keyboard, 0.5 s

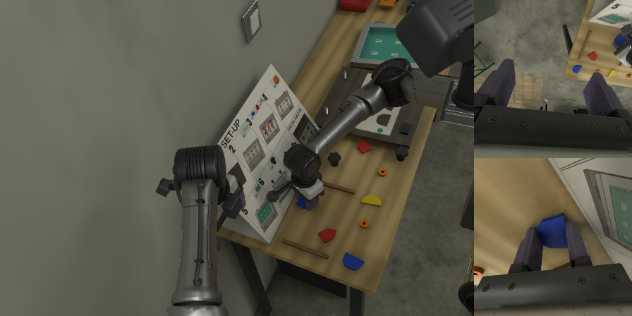R -2 1026 681, 0 100 0, -58 0 81, 34. L -167 700 436, 0 100 0, 47 0 88, 94. Base. Camera 1041, -15 75 64, 98 20 0

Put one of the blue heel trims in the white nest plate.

R> d13 r59 w21 q2 x10
